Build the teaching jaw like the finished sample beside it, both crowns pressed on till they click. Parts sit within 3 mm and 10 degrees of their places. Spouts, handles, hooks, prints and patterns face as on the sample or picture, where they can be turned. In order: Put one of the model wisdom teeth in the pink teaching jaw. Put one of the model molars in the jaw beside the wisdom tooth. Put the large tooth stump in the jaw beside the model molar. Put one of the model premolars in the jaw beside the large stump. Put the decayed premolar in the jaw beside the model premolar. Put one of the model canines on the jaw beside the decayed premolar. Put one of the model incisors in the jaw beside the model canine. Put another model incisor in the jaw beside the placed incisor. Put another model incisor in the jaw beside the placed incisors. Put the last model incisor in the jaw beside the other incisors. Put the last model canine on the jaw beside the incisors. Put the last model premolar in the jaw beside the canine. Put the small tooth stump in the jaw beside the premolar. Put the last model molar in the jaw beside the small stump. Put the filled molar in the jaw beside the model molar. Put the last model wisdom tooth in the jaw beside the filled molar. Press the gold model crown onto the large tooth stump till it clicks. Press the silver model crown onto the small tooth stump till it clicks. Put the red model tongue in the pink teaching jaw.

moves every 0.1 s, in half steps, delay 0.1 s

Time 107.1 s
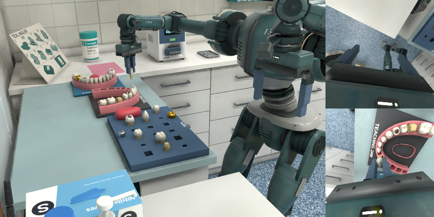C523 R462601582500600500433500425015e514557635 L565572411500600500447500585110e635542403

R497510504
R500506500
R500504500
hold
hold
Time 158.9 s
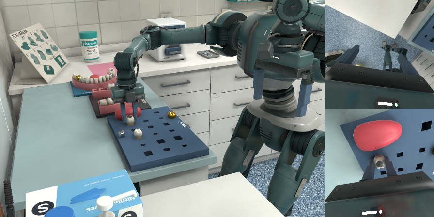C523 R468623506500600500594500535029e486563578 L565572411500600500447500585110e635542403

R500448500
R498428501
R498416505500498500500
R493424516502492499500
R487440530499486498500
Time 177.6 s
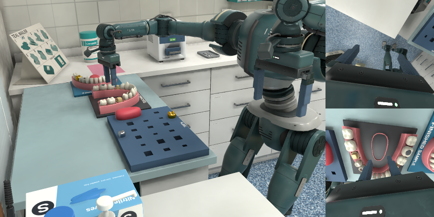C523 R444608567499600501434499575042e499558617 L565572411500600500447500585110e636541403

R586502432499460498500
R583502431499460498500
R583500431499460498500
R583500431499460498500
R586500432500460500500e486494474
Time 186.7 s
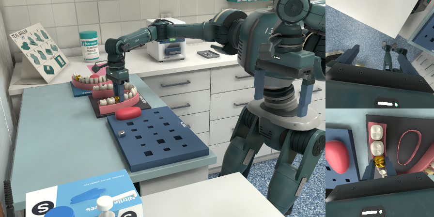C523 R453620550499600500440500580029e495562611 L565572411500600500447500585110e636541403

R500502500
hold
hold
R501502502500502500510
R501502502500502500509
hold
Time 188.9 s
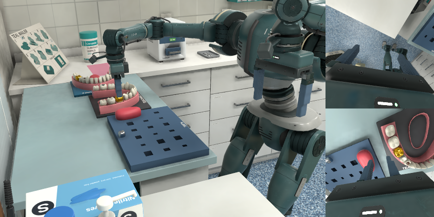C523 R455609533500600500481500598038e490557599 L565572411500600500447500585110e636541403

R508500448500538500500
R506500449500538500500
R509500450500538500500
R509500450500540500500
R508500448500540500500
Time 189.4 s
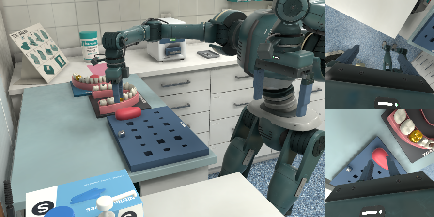C523 R457609520500600500516500599038e487557588 L565572411500600500447500585110e636541403

R506500449500538500500
R509500450500538500500
R509500450500540500500
R508500448500540500500
R508500448499538503500
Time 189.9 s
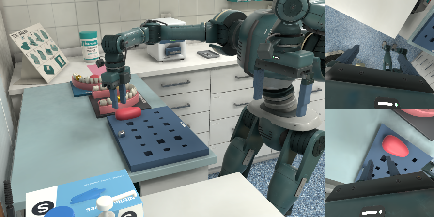C523 R459609506501600500550499587038e486557576 L565572411500600500447500585110e636541403

R508500448499538503500
R509500450500540500500
R509500450500540500500
R509500450500538500500
R508502452500534500500
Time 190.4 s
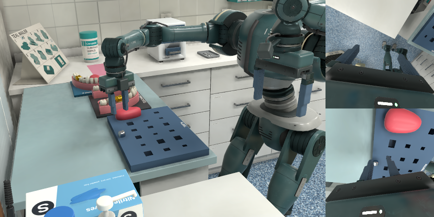C523 R461609493500600500577500564038e487557563 L565572411500600500447500585110e636541403

R507508459500530500500
R505516468500524500500
R503520480498516501500
R501520490498508501500
R501518497
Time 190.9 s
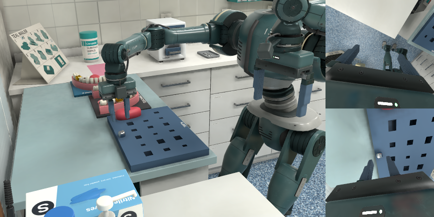C523 R463611483500600500590500543038e489558553 L565572411500600500447500585110e636541403

R499514498
R500510500500500500500
hold
R500502500
hold
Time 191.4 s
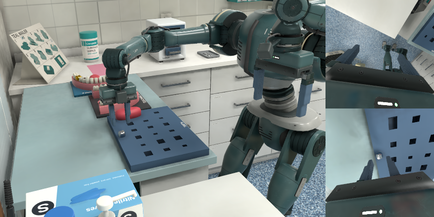C523 R463615483500600500591500541038e489560553 L565572411500600500447500585110e636541403

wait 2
R500504500500496500497
R499510498500492500500
R501524497500490500500
R501536497500490500500
R501542497
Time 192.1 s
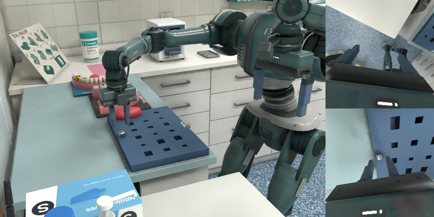C523 R463617482500600500589500546035e490561552 L565572411500600500447500585110e636541403

R499538498
R500528500
R500516500
R500506500
hold
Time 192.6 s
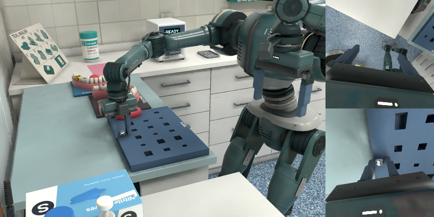C523 R463625482500600500588500548035e490565552 L565572411500600500447500585110e636541403

hold
R500500500500500500465
hold
hold
hold
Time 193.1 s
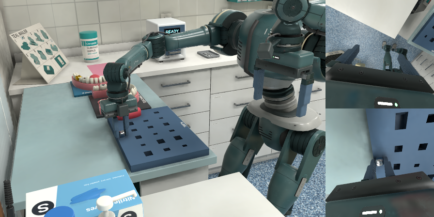C523 R463625482500600500588500548023e490565551 L565572411500600500447500585110e636541403

hold
R500492500
R500482500
R501458502
R498436505500498500500
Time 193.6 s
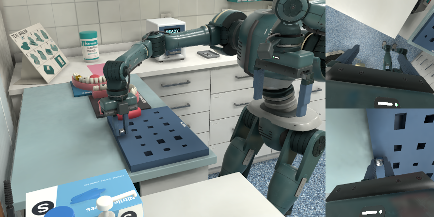C523 R463623482500600500588500548022e490565552 L565572411500600500447500585110e636541403

R496426518500496500500
R494432535500490500500
R489458563502484499500
R486480586502478499500
R483494601499474498500e488490598
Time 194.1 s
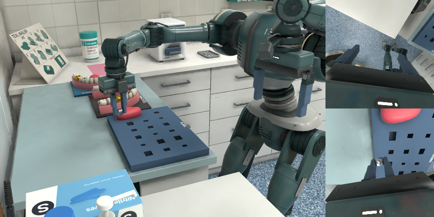C523 R461608492500600500583500555022e488557559 L565572411500600500447500585110e636541403

R481498611499470498500e494492604
R481500615500470500500
R481500615500470500500
R481502615502470499500
R481500615502470499500
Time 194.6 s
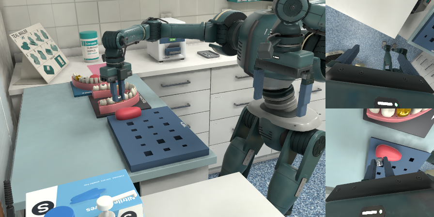C523 R457607521500600499565501576022e487556587 L565572411500600500447500585110e636541403

R481500615500470500500
R480500614500470500500
R481500615500470500500
R480500614502470499500
R480500614500470500500
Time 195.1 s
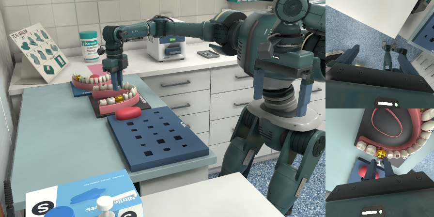C523 R452607551500600500543500591022e495558610 L565572411500600500447500585110e636541403

R480500614500470500500
R481500615501470502500
R482502608501472502500
R483502594500476500500
R489504575500480500500
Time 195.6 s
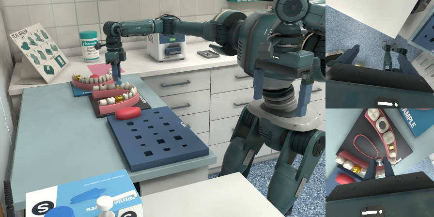C523 R448608578500600500520500598022e505559626 L565572411500600500447500585110e636541403

R492506548500486500500
R496510525
R499512510
R499510503
R500506500
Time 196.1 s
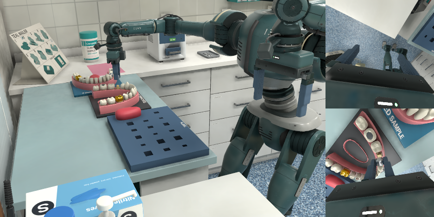C523 R446610590500600500510500600022e509559630 L565572411500600500447500585110e636541403

R499504498
R500502500
R500500500500498500500
hold
hold
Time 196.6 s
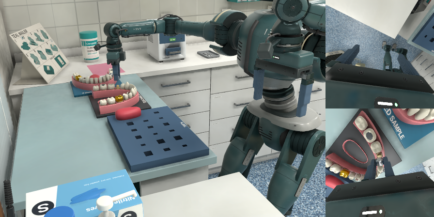C523 R446610590500600500509500600022e509559630 L565572411500600500447500585110e636541403

R499506498
R501514497
R502522499
R500528500
R500530500
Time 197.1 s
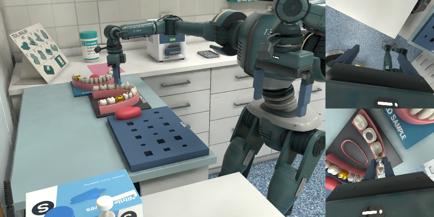C523 R446614589500600500509500600022e509560630 L565572411500600500447500585110e636541403

R500528500501498502500
R500522500
R500518500500500500500
R500516500
R500518500
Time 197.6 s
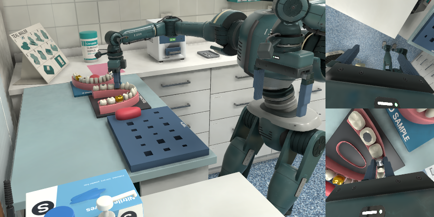C523 R446619589500600500508500600022e509561630 L565572411500600500447500585110e636541403

R500524500
R500528500
R500530500
R501534502
hold
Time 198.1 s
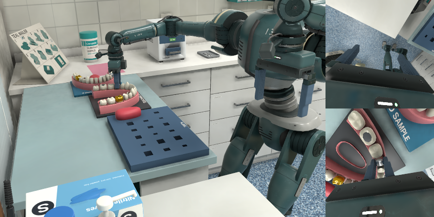C523 R446620589499600500509500600022e509561630 L566572411499600500447500585110e636541403

R501532502
R501526502
R501518502e497496499
R501510502e498494501
R501504502
hold
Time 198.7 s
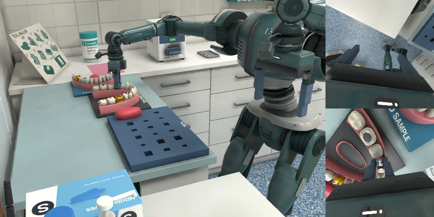C523 R446620589499600500508500600022e509560630 L565572411500600500447500585110e636541403

R501502502
hold
hold
R500502500502500499540
R500502500502500499540
R500500500500500500540
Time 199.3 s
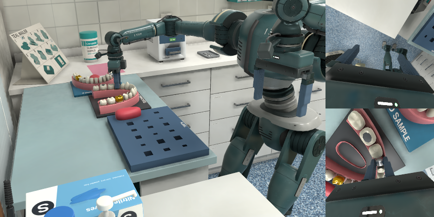C523 R446620589500600500508500600023e509560630 L565572411500600500447500585110e636541403

R500496500500500500538
R500490500
R500482500
R501464497
R502448495
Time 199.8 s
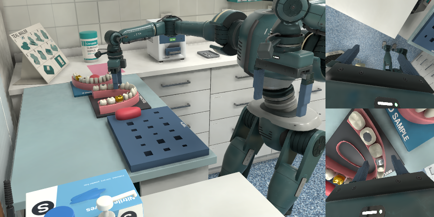C523 R446618589500600500508500600068e509560629 L565572411500600500447500585110e636541403

R505452481500496500500
R509468463500492500500
R514488438500488500500
R518496417500486500500
R524500398499482498500
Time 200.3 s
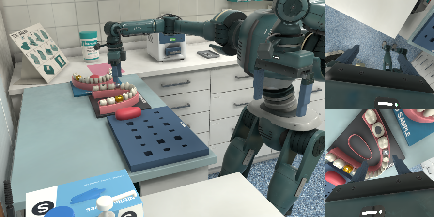C523 R447609584500600501505500600070e507558627 L565572411500600500447500585110e636541403

R526500390499480498500
R528502386500480500500e462494443
R527502387500480500500e462494439
R527500387500480500500e463492433
R527500387500480500500
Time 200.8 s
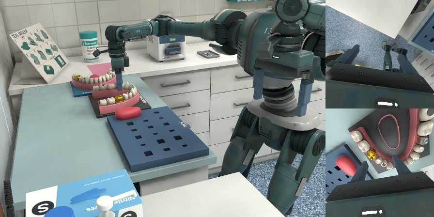C523 R454609554500600501486500599070e497558614 L565572411500600500447500585110e636541403

R526500390498480501500
R525504397497482499500
R522510415500486500500
R516516434500488500500
R510520460500492500500
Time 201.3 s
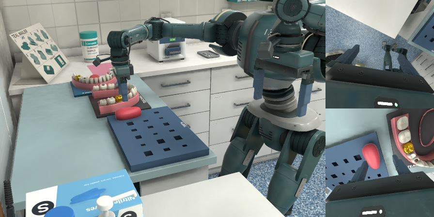C523 R461609526500600500470500595070e489558595 L565572411500600500447500585110e636541403

R504520482
R501518493
R499514498
R500510500
hold
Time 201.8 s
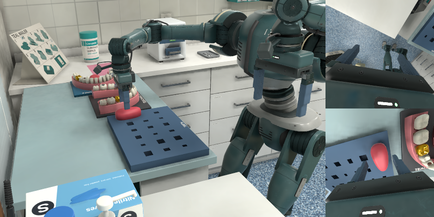C523 R462614521500600501467499594070e488559590 L565572411500600500447500585110e636541403

hold
hold
R501506502500498500500
R501516502
R504534503500498500500
R504544503
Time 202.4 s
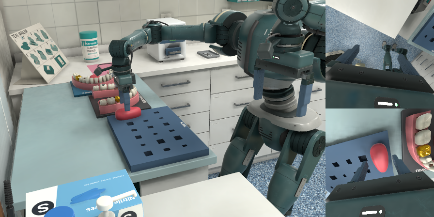C523 R462615521500600500466500594070e488560591 L565572411500600500447500585110e636541403

R501538502
R498524501
R500510500
hold
R500500500
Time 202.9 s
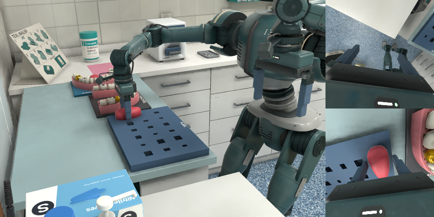C523 R462624521500600500465500594070e488564591 L565572411500600500447500585110e636541403

hold
R500500500500500500460
R500500500500500500460
R500500500500500500460
R500500500500500500460
R500500500500500500490
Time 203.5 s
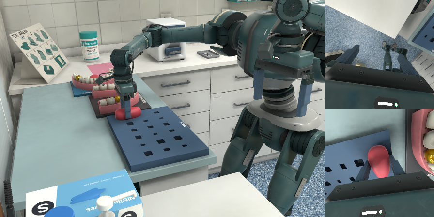C523 R463624521500600500465500594054e488564591 L565572411500600500447500585110e636541403

R500500500500500500490
R500498500500500500490
R500494500
R500484500
R500462500
R499440503
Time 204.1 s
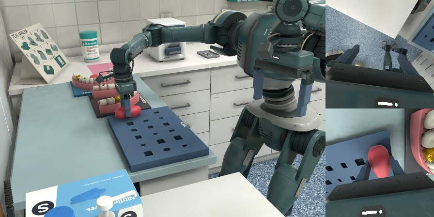C523 R463622521500600500465500594052e488563591 L565572411500600500447500585110e636541403

R493428513
R484430525
R473450547
R465474565
R454490582e516490550
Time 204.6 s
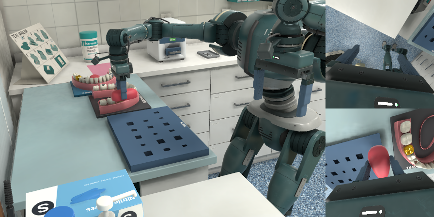C523 R459607529500600500465500594052e489557595 L565572411500600500447500585110e636541403

R448496593
R446498596
R446500596
R448500593
R455500584
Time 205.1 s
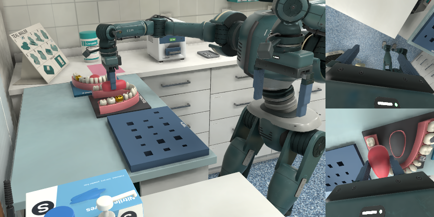C523 R445606553500600500465500594052e493557608 L565572411500600500447500585110e635542403

R464502568
R472506549
R483508528
R493510513
R497510504
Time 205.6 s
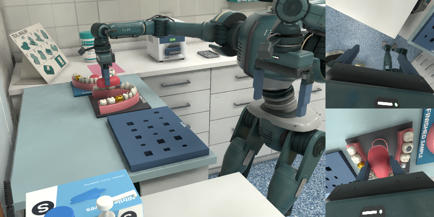C523 R438607566500600500465500594052e496558612 L565572411500600500447500585110e635542403

R500508500
hold
R502502499
hold
R500500500
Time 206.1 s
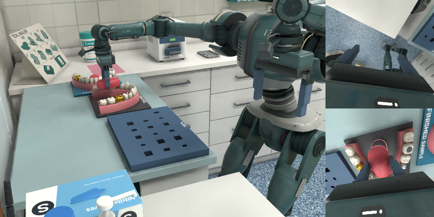C523 R438609567500600501465500594052e496558613 L565572411500600500447500585110e635542403

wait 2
R498508501
R498518501
R499534503
R500544500
R500550500
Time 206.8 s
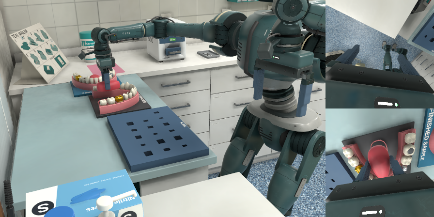C523 R437613567500600501465500594052e496559613 L565572411500600500447500585110e635542403

R500548500
R500540500
R500530500e499502498
R500522500
R500516500
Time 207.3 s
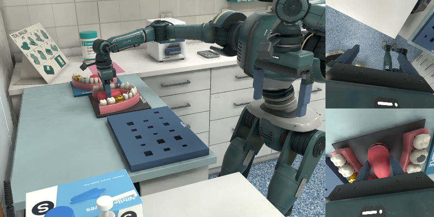C523 R437623567500600500465500594052e496563612 L565572411500600500447500585110e635541403

R501514502
R500508500
R500504500
hold
hold
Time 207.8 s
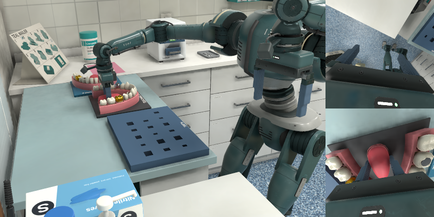C523 R437627567500600500465500594052e496563612 L565572411500600500447500585110e636541403

R500502500498500501512
hold
R500502500500500500500
R500500500
R500496500
R500492500
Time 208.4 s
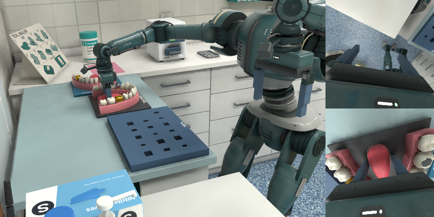C523 R437627567500600500465500594064e496563612 L565572411500600500447500585110e636541403

R500476500
R500452500
R500430500
R500416500
R501410502
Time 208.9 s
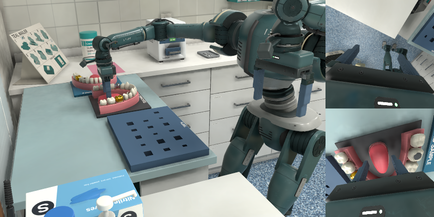C523 R437618567500600500465500594064e496561613 L565572411500600500447500585110e636541403

R500410504
R501412518
R502420537
R504436562
R505460584
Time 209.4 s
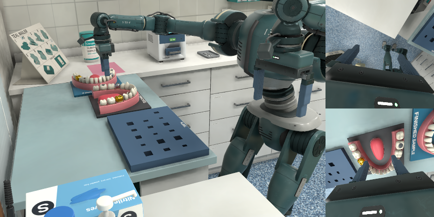C523 R438595571500600500465500594064e497554614 L565572411500600500447500585110e636541403

R505482600
R507496608
R508500610
R506500611
R505500609
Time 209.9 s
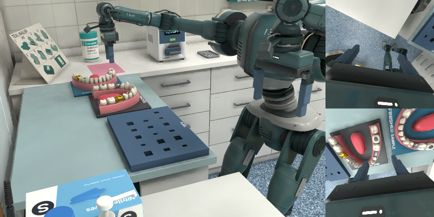C523 R439590596500600500465500594064e505555626 L565572411500600500447500585110e636541403

R507500604
R508500589
R505500571
R503500546
R500500525
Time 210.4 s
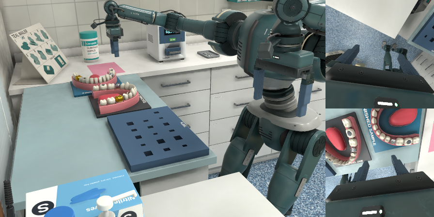C523 R441590619500600500465500594064e512556632 L565572411500600500447500585110e636541403

R500500509
hold
R500500500
hold
hold
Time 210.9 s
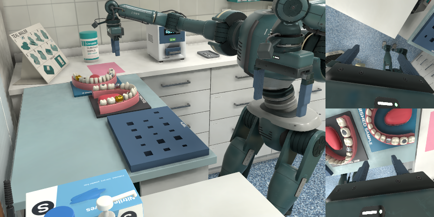C523 R441590624500600500465500594064e512556633 L565572411500600500447500585110e636541403

hold
hold
hold
hold
hold
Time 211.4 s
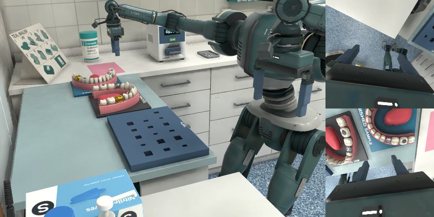C523 R441590624500600500465500594064e512556633 L565572411500600500447500585110e636541403

done
